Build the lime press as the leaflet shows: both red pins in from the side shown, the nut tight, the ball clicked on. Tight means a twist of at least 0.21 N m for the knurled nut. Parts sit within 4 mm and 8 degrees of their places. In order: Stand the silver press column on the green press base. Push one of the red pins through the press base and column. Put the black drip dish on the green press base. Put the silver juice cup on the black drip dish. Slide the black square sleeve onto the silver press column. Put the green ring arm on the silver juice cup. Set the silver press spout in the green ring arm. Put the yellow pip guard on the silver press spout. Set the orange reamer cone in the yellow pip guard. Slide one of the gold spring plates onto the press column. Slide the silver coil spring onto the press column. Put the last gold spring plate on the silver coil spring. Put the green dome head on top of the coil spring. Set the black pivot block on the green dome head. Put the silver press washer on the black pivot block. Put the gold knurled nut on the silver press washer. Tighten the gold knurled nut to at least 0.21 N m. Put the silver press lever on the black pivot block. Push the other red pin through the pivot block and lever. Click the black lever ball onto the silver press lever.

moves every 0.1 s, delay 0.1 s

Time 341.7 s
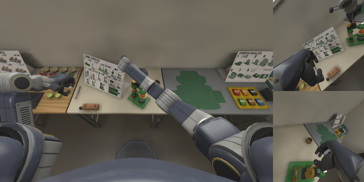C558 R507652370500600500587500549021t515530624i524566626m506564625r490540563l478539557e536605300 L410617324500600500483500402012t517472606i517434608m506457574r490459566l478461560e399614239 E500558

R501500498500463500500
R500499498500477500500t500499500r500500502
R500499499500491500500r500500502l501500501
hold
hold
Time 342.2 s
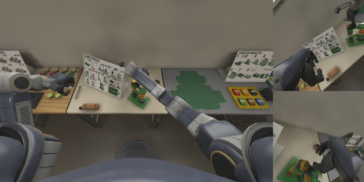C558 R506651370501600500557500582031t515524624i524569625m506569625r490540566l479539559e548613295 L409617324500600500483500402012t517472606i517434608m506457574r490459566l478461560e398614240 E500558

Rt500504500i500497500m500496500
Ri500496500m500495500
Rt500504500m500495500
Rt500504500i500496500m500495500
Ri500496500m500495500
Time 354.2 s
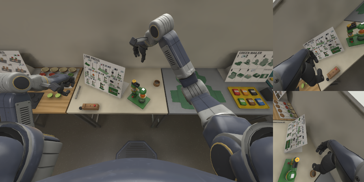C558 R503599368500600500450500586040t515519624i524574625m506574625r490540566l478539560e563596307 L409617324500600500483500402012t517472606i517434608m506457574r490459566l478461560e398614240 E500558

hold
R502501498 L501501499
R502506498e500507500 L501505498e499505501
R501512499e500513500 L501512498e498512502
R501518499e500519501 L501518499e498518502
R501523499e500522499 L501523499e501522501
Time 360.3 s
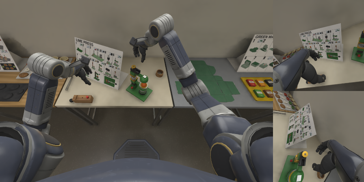C558 R503599368500600500450500586040t515519624i524574625m506574625r490540566l478539560e563596307 L435608338516599504528500404061t515488625i524411626m506413625r490460565l479461559e397610265 E500558

L531511511504483495500i500504500m500502500e519508518
L531515510505483495500t500497500i500501500m500502500r500499500e522510514
L531519509506483494500t499500500i500502500m500501500e524513508
L531523509507483494500t500498500m500502500e525515502
L532528509509484494500t500501500m500499500e526516496
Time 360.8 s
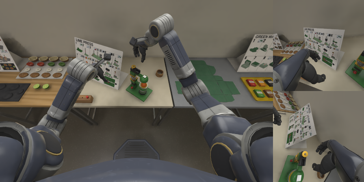C558 R503599368500600500450500586040t515519624i524574625m506574625r490540566l478539560e563596307 L452615346523596518557502418055t515487625i524417626m506418625r490460566l479461560e408614273 E500558

L532532509510486494500m500499500
L532536509511487493500
L533538509513489492500e523517482
L533540509514492490500e520515479
L532541509513495489500e517512479
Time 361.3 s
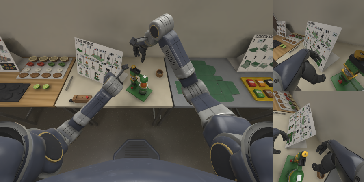C558 R503599368500600500450500586040t515519624i524574625m506574625r490540566l478539560e563596307 L470633352527587542577507436055t515488625i524417626m506418625r490459566l479461560e422624267 E500558

L530541510512498487500e515509481
L528539510511500486500e511506486
L522531508509501488500e507504493
L515521506506501491500
L507510503503501495500
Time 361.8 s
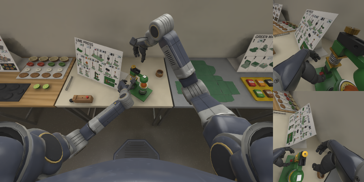C558 R503599368500600500450500586040t515519624i524574625m506574625r490540566l478539560e563596307 L486654358543568559580502440055t515488625i524417626m506418625r490459566l479461560e429629259 E500558

hold
hold
hold
hold
hold
L498499500
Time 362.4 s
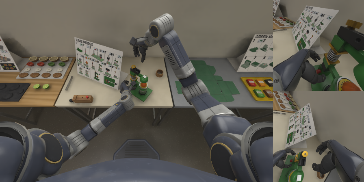C558 R503599368500600500450500586040t515519624i524574625m506574625r490540566l478539560e563596307 L488656359546565561580500440055t515488625i524417626m506418625r490459566l479461560e429629258 E500558

L498499501
hold
hold
hold
L503504503
L507510507
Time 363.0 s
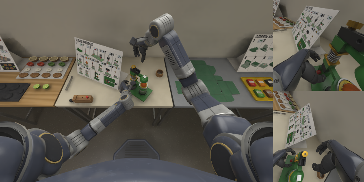C558 R503599368500600500450500586040t515519624i524574625m506574625r490540566l478539560e563596307 L488656360546565561580500440055t515488625i524417626m506418625r490459566l479461560e429629259 E500558

L509512508501499500500
L508510507
L506508506
L505506505
hold
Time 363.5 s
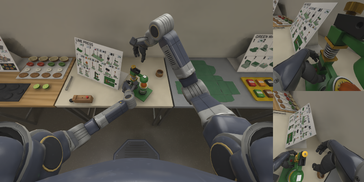C558 R503599368500600500450500586040t515519624i524574625m506574625r490540566l478539560e563596307 L492662364546564562580500440055t515488625i524417626m506418625r490459566l479461560e431627266 E500558

hold
hold
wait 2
L500500498
L501501498
hold
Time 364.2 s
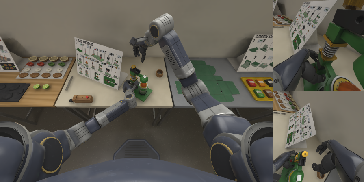C558 R503599368500600500450500586040t515519624i524574625m506574625r490540566l478539560e563596307 L492663365546564562580500440055t515488625i524417626m506418625r490459566l479461560e431627267 E500558

hold
hold
Lt500495500i500504500m500505500
hold
Li500504500m500505500
Lt500496500i500505500m500505500
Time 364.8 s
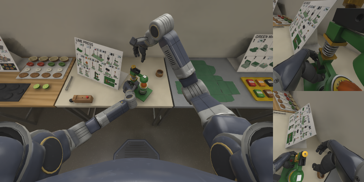C558 R503599368500600500450500586040t515519624i524574625m506574625r490540566l478539560e563596307 L493663365546564562580500440048t515484625i524421626m506422625r490459566l479461560e431627267 E500558

Lt500496500i500505500m500505500
Lt500496500i500506500m500505500
Lt500495500i500506500m500505500
Lt500500499i500506500m500505500
Lt500498499i500502499m500501499
L500499499t501487497i499506498m500505498r500500499l500500499
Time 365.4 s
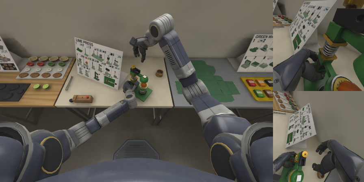C558 R503599368500600500450500586040t515519624i524574625m506574625r490540566l478539560e563596307 L493663365546564562580500440037t515481625i524429626m506429626r490459566l479461560e431627267 E500558

Lt502476494i499510497m500509496r500500497l500500497
Lt502470491i499514496m500513495
Lt502471492r500500497l501500497
Lm499513496r500500497l501499497
Li498514497
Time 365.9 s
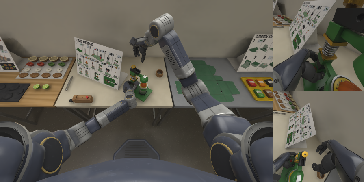C558 R503599368500600500450500586040t515519624i524574625m506574625r490540566l478539560e563596307 L493663365546564562580500440034t515478624i524429625m507429625r490460563l479461556e431627267 E500558

L499498499r500500497l500500498
Lr500500497l500500498
L499498499
Lr500499497l500499498
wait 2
L501498500500497500500r499499499l500499499
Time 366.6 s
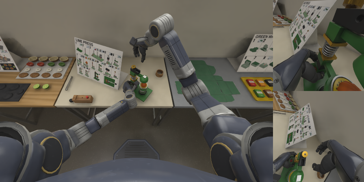C558 R503599368500600500450500586040t515519624i524574625m506574625r490540566l478539560e563596307 L493663365546564562580500440034t515478624i523429625m506429625r491459557l479459552e431627267 E500558

L504498500500495500500
L506499501500493500500
L508499502500493500500t505472492m500514495r500498499
L509499503500493500500
L510499504501493500500t508474493i499515496m500516494
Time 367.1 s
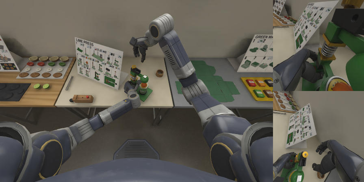C558 R503599369500600500450500586040t515519624i524574625m506574625r490540566l478539560e564596307 L494663366540565565586500448034t512477624i523429626m505427626r490458556l478458551e435626273 E500558

L512499505501494500500
L512499505501496500500t507474493m500516495
L511499504501498500500
hold
hold
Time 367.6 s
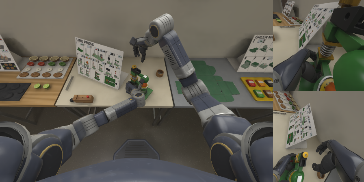C558 R504599369500600500450500586040t515519624i524574625m506574625r490540566l478539560e564596308 L495662366532565569591499458034t509475623i523427626m505425626r490457556l478458551e440624278 E500558

hold
L507500504501505500500
L503500503501509500500
L500500501502511500500e485503489
L497500500501512500500
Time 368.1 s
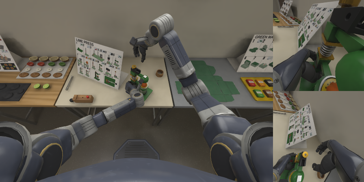C558 R504599369500600500450500586040t515519624i524574625m506574625r490540566l478539560e564596308 L495663366536565567589499454034t510475623i523427626m505425626r490457556l478458551e438625276 E500558

L496499499501511500500
L497499498501508500500t503472491i499514497m500513496
L498498498
L499498498500502500500t500470490i499512497m500510497
hold
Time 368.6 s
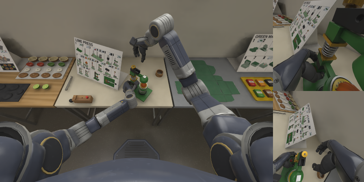C558 R503599368500600500450500586040t515519624i524574625m506574625r490540566l478539560e563596307 L493663365545564562581500441034t515479625i523430625m506429625r490457556l478458551e431627268 E500558

hold
R493502496
R486505494 Lt499470490
R483507494
R483507494 Lt498470490
